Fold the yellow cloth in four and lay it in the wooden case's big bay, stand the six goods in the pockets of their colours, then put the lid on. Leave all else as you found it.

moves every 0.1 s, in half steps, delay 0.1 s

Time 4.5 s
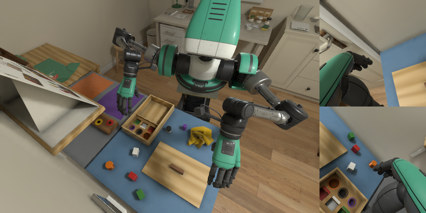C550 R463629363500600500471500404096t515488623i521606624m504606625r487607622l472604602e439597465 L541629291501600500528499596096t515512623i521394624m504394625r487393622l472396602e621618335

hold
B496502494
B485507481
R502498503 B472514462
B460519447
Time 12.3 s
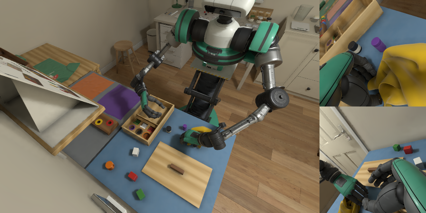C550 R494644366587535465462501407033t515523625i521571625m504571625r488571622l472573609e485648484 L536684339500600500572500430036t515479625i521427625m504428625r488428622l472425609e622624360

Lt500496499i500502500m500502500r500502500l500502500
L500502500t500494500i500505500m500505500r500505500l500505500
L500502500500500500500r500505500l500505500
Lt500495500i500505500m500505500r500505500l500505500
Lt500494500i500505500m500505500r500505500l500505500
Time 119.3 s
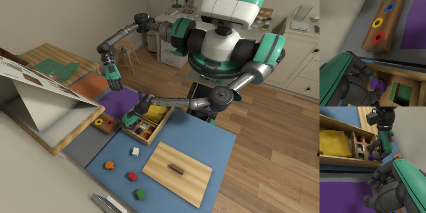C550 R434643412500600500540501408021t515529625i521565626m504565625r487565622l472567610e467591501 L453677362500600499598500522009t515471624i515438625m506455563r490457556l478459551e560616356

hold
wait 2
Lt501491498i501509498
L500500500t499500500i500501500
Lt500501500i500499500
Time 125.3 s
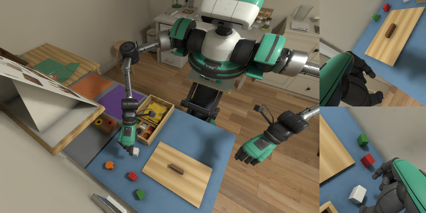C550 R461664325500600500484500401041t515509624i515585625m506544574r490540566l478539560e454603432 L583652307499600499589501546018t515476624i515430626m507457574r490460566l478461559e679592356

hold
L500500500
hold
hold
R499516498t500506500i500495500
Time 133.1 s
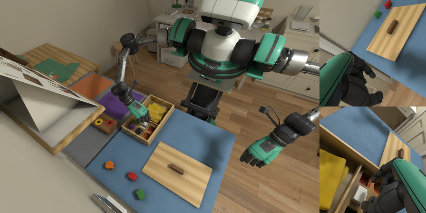C550 R470664367500600500584500446027t515518624i515575625m506543574r490540566l478539559e451603458 L585651306500600500588500547018t515476624i515430626m507457574r490460566l478461559e680592357

Re493518504 Le501526502
Re493524504 L500498500e502528503
R500498500e493530504 L500498500e502534503
Re493530504 Le501534502
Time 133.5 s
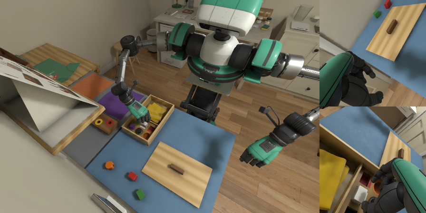C550 R470664367500600500584500446027t515518624i515575625m506543574r490540566l478539559e450608459 L585651306500600500588500547018t515476624i515430626m507457574r490460566l478461559e680598357

Re492532503 Le499536503
R500496500e491536501 Le499542503
Re491542501 Le498548501
R499498498e493542500 L500498500e497548499
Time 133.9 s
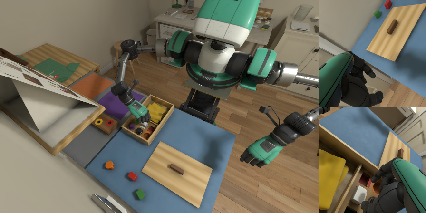C550 R470664367500600500584500446027t515518624i515575625m506543574r490540566l478539559e448615459 L585651306500600500588500547018t515476624i515430626m507457574r490460566l478461559e680606358

Re492538498 Le497542499
Re493530497 Le496536498
Re493528497 L501502502e497534495
R499498498e496522498 Le498526497
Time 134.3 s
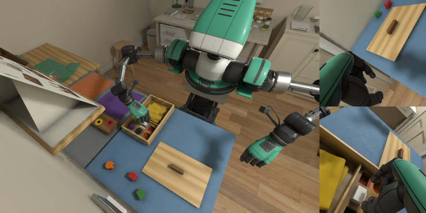C550 R470664367500600500584500446027t515518624i515575625m506543574r490540566l478539559e446622459 L585651306500600500588500547018t515476624i515430626m507457574r490460566l478461559e679614357

R502502499e497516499 L498502501
hold
hold
hold
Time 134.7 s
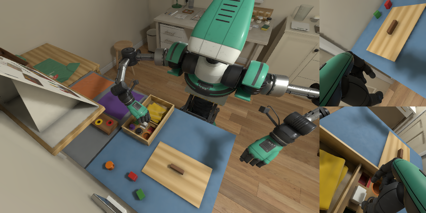C550 R470664367500600500584500446027t515518624i515575625m506543574r490540566l478539559e446624459 L585651306500600500588500547018t515476624i515430626m507457574r490460566l478461559e679616357

hold
hold
R497502481500512500500t500499500i500501500
R493500457500528500500t500495500i500505500
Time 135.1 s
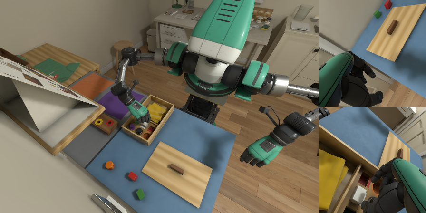C550 R470664365500600500583500444027t515518624i515576625m506543574r490540566l478539559e446624458 L585651306500600500588500547018t515476624i515430626m507457574r490460566l478461559e679616357

R489500426500546500500
R487500401500560500500
R484500383498572501500
R484498371499580503500
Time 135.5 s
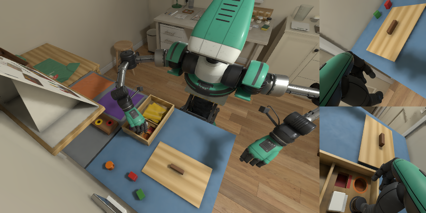C550 R467664347501600501555500417034t515513624i515580625m506543574r490540566l478539559e445625447 L585651306500600500588500547018t515476624i515430626m507457574r490460566l478461559e679616357

R483498370499582503500e504488408
R483498367498582504500
R482498368498584504500
R484498369498582504500
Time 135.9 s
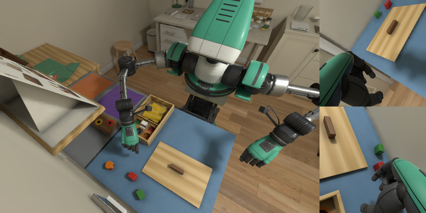C550 R464664321501600502501502400034t515513624i515580625m506543574r490540566l478539559e448623426 L585651306500600500588500547018t515476624i515430626m507457574r490460566l478461559e679616357

R484496379496576505500
R487496393496568505500e552484391
R490496420496552505500e549484415
R492498445498536504500
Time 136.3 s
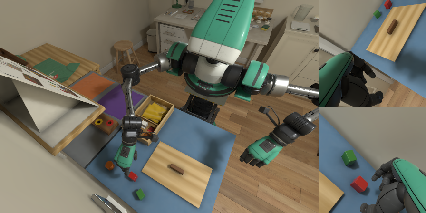C550 R462664299501600501456501410034t515513624i515580625m506543574r490540566l478539559e457621404 L585652306500600500588500547018t515476624i515430626m507457574r490460566l478461559e679617357

R494498473 L501498502
R497500492498508501500
R500500500498502501500
hold
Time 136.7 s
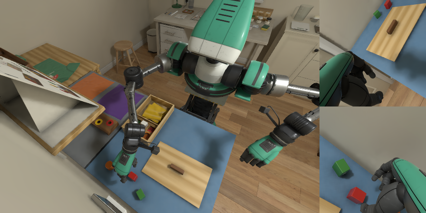C550 R461664295501600500449500414034t515513624i515580625m506543574r490540566l478539559e460620400 L585651306500600500588500547018t515476624i515430626m507457574r490460566l478461559e679616357

hold
R500516500t500507500i500494500
R498534501500502500500t500513500i500489500
R499552503500504500500t500513500i500488500
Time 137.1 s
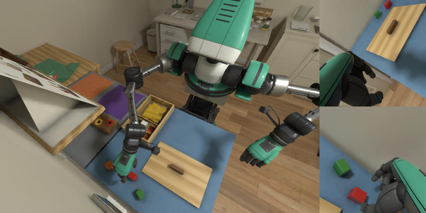C550 R461667295500600500448500414025t515519624i515575625m506543574r490540566l478539559e460622400 L585651306500600500588500547018t515476624i515430626m507457574r490460566l478461559e679616357

R501554502500504500500t500511500i500488500
R501548502t501500500i500498500
R502536499t501506498i501492498m500500499r500500499
R500518500t500503500i500495500m499500500r500500501
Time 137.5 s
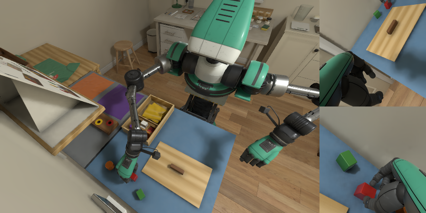C550 R461676295500600500447500415013t515527624i515566625m506543574r490540566l478539559e461626400 L585651306500600500588500547018t515476624i515430626m507457574r490460566l478461559e679616357

Rt500501500i500499500
Rt500507498i501494498m500500499r500500499l501500499
Rt501513496i502487495m501500497r500500497l501500497
Rt501516495i502484495
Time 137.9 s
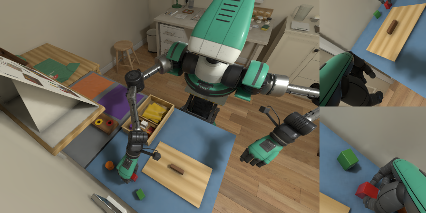C550 R461677295500600500447500415011t515528624i515564625m506544573r490540565l479540558e461626400 L585651306500600500588500547018t515476624i515430626m507457574r490460566l478461559e679616357

Rm500500497r500500497
Rm500500497r500500497l500500498
R500502500m500500497r500500497l500501498
Rm500500497r500500497l501501498
Rm500500497r500500497l500501498
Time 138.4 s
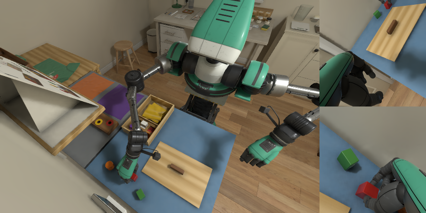C550 R461677295500600500447500415010t515529624i515564625m507544568r490540560l479540554e461626400 L585651306500600500588500547018t515476624i515430626m507457574r490460566l478461559e679616357

R500498500
R500480500t502515496m500500497r500501498l500500498e498486501
R501456502e497476502
R501422504e495464503
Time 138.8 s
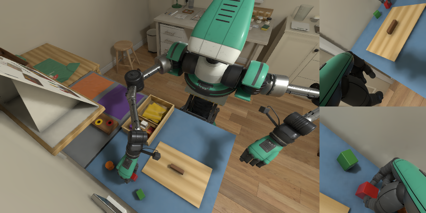C550 R461674295500600500447500415010t515528624i515564625m507544565r490540558l479541552e460624400 L585652306500600500588500547018t515476624i515430626m507457574r490460566l478461559e679616357

R504404517m500501498r499501499l500501499e491460511
R516416552e473464539
R531446590e457478569
R537476617502502499500t501515496r500502499e450490591
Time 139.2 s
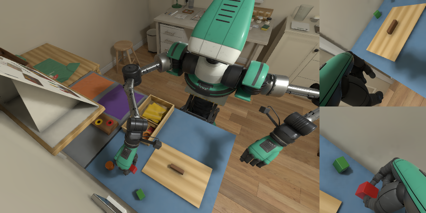C550 R464658305500600499447499415011t516529624i515564625m507545563r490541557l478542551e455617408 L585651306500600500588500547018t515476624i515430626m507457574r490460566l478461559e679616357

R539494628e455498595
R540500629e462502598
R542498628501500497500e470500599
R542498628e480500593
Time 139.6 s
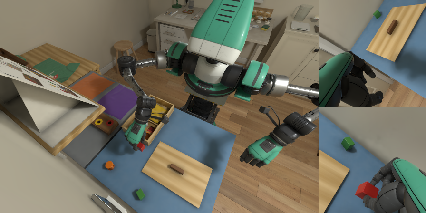C550 R472657331500600499446499416011t515529624i515564625m507545563r490543556l478542551e447617428 L585652306500600500588500547018t515476624i515430626m507457574r490460566l478461559e679616357

R542500628503502498500e484500595
R539508620503502498500e491504588
R535518607e497506582
R523538571
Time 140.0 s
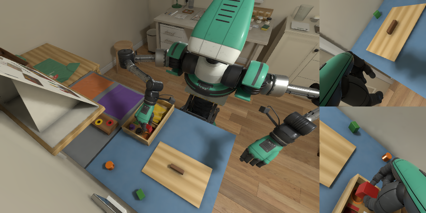C550 R479659355500600499445499416011t515529624i515564625m507545563r490543556l478542551e445618446 L585651306500600500588500547018t515476624i515430626m507457574r490460566l478461559e679616357

R513556537
R505560511
R502548503
R500524500
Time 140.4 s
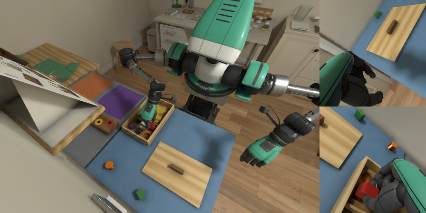C550 R481669359500600500445500416011t515529624i515564625m507545563r490543556l478542551e445622450 L585652306500600500588500547018t515476624i515430626m507457574r490460566l478461559e679616357

R501508502
hold
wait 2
R500502500
R497504502
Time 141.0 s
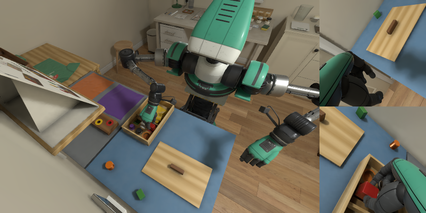C550 R481670359500600500445500416011t515529624i515564625m507545563r490543556l478542551e445622450 L585651306500600500588500547018t515476624i515430626m507457574r490460566l478461559e679616357

R497506502
R498508501500498500500
R500512500
R500512500
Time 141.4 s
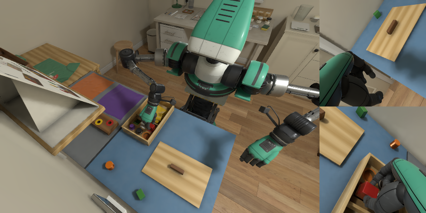C550 R481672359500600500446500416011t515529624i515564625m507545563r490543556l478542551e445623451 L585651306500600500588500547018t515476624i515430626m507457574r490460566l478461559e679616357

R500512500
R500512500
R500510500
hold
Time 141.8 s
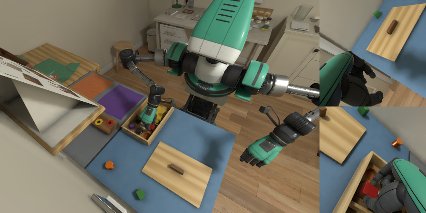C550 R481674359500600500446500416011t515528624i515564625m507545563r490543556l478542551e445624451 L585651306500600500588500547018t515476624i515430626m507457574r490460566l478461559e679616357

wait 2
Rt500508498i501492498
Rt501500500i500499500
Rt500499500i500501500
Rt500499500i500502500
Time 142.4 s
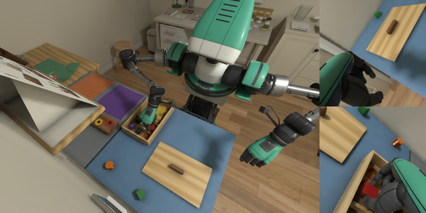C550 R481675359500600500446500416013t515527624i515565625m507545563r490543556l478542551e445624451 L585651306500600500588500547018t515476624i515430626m507457574r490460566l478461559e679616357

Rt500498500i500502500
Rt500498500i500502500
Rt500498500i500502500
Rm500500501r500500501l500500501
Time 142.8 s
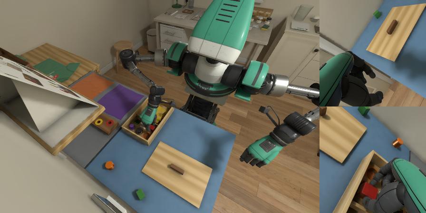C550 R481675359500600500446500416016t515525624i515568625m507545563r490543556l478542551e445624451 L585651306500600500588500547018t515476624i515430626m507457574r490460566l478461559e679616357

Rt500499500i500502500m500499505r500499502l501498503
Rm500498507r500498506l501498505
R501492502t500499500m500499507r500499504l500499503
R500478500m499500506l500499502
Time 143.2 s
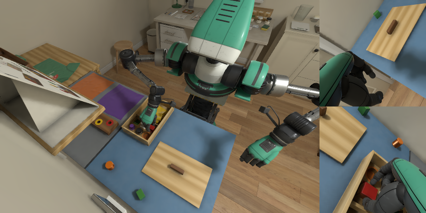C550 R481675359500600500446500416017t515524624i515570625m507543568r490541560l479540555e445624451 L585651306500600500588500547018t515476624i515430626m507457574r490460566l478461559e679616357

R500462500m500500502r500500502l500500502
R499448498m500500502
R500454500m500500502r500500502l500500502
R500474500r500500502l500500502
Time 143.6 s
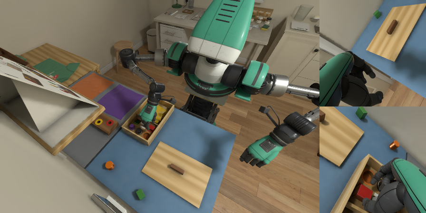C550 R481667359500600500446500416018t515524624i515570625m507543572r490541563l478540557e445621451 L585651306500600500588500547018t515476624i515430626m507457574r490460566l478461559e679616357

Rr500500502
R500498500m500501501
Rr500499501l501500501
R499498498t500497500i500503500r500499501
R498500482500504500500t500491500i500509500e501492476
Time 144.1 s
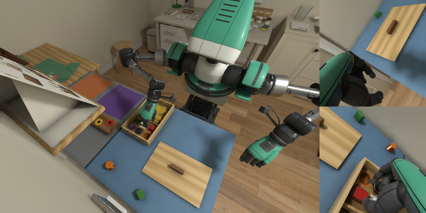C550 R481665359500600500446500416018t515523624i515570625m506543574r490541565l479539559e445621450 L585651306500600500588500547018t515476624i515430626m507457574r490460566l478461559e679616357

R497500459501506502500t500490500i500509500
R491500429501510502500
R489500404500512500500
R487498386498516501500i500501500
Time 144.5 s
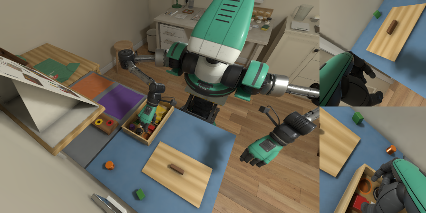C550 R479665349500600501442501419033t515514624i515579625m506544575r490540566l479539559e445620437 L585651306500600500588500547018t515476624i515430626m507457574r490460566l478461559e679616357

R487498376498516501500e524496388
R485496373498516501500e536492385
R486496370498518501500e544494389
R484496371497518502500e553498392
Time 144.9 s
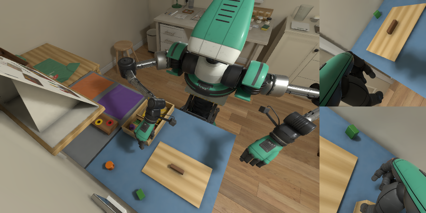C550 R477664324501600501433502426034t515513624i515580625m506544575r490540566l479539559e452619414 L585651306500600500588500547018t515476624i515430626m507457574r490460566l478461559e679616357

R484498371497518502500e564498395
R484496371497516502500
R485496373497516502500
R487494386497516502500
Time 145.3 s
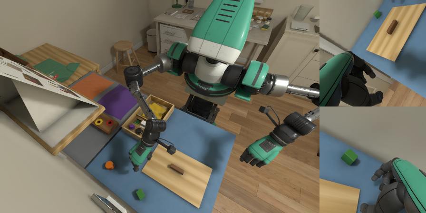C550 R474664298501600501425502434034t515513624i515580625m506544575r490540566l479539559e468619392 L585651306500600500588500547018t515476624i515430626m507457574r490460566l478461559e679616357

R487494401497514502500
R491494425497510502500
R493496447495506503500
R496496472496504505500
